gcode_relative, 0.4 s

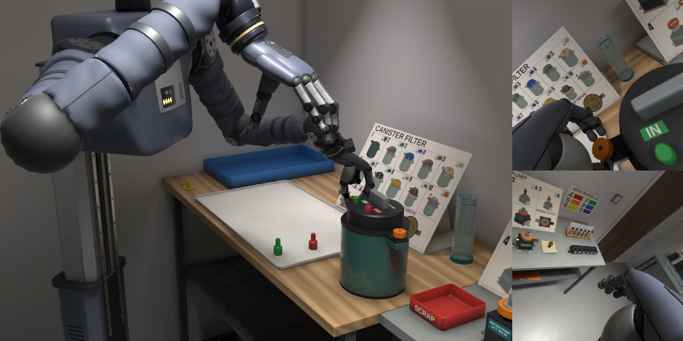R 448 -278 1362, 0 0 -100, 100 0 0, 96, tips 15 -12 123, 21 106 124, 4 106 125, -13 107 122, -28 104 102. L 458 336 1037, 0 0 -100, -71 -70 0, 31, tips 15 -24 124, 24 -69 125, 6 -70 125, -10 -40 66, -21 -39 59. Base. Camera 667 -1116 1578, -29 91 -31, 95 31 -1

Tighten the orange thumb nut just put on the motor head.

T2 G91 G1 X-0.5 Y-0.2 Z-0.3 A0.1 B-0.4 C18.9 S8.1
T2 M100 (thumb) 0.3 -3.2 -0.8
T2 M100 (index) 0.5 3.9 -0.6
T2 M100 (middle) 0.1 3.8 -0.4
